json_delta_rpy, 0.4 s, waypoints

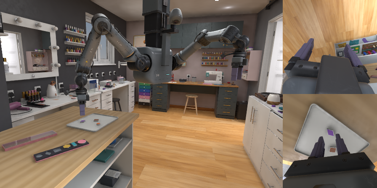R -121 -575 72, 0 0 -100, -90 44 0, 35. L 592 49 311, 0 0 -100, 0 -100 0, 94. Base. Camera 865 -1084 401, -67 72 -19, 73 68 2

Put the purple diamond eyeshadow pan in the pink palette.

{"right": {"position": {"x": -2.3, "y": 1.2, "z": -51.6}}, "left": {"position": {"x": 0.0, "y": -0.1, "z": -0.1}}, "base": {"forward": -0.2, "left": -0.3, "turn_left": 0.0}}
